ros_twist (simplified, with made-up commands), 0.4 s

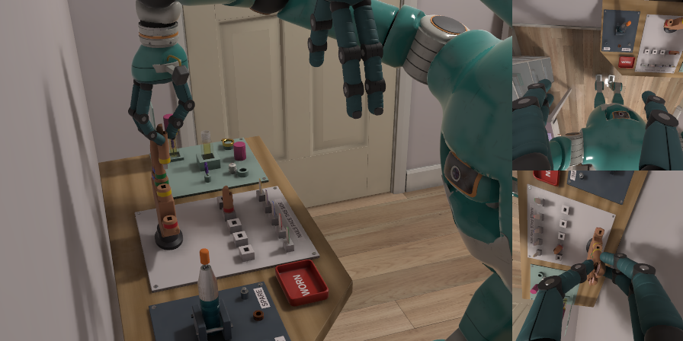R 588 -192 1018, 8 2 -100, 93 35 8, 7, tips 0 -13 145, 12 12 146, -12 11 147. L 417 140 1208, 0 0 -100, 0 -100 0, 126, tips 0 75 145, 12 -74 147, -12 -74 147. Base. Camera 668 794 1484, -20 -85 -49, -97 25 -5

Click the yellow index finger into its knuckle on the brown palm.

right_twist: {linear: {x: 0.011, y: -0.007, z: -0.055}, angular: {x: 0.00, y: 0.00, z: -0.08}}
right_gripper: {position: 0.000}
right_thumb: {thumb_x: 0.000, thumb_y: 0.000, thumb_z: 0.000}
right_index: {index_x: 0.000, index_y: 0.000, index_z: 0.000}
right_middle: {middle_x: 0.000, middle_y: 0.000, middle_z: 0.000}
left_twist: {linear: {x: 0.000, y: 0.000, z: 0.000}, angular: {x: 0.00, y: 0.00, z: 0.00}}
left_gripper: {position: 0.126}
left_thumb: {thumb_x: 0.000, thumb_y: 0.000, thumb_z: 0.000}
left_index: {index_x: 0.000, index_y: 0.000, index_z: 0.000}
left_middle: {middle_x: 0.000, middle_y: 0.000, middle_z: 0.000}
cmd_vel: {linear: {x: 0.000, y: 0.000}, angular: {z: 0.000}}
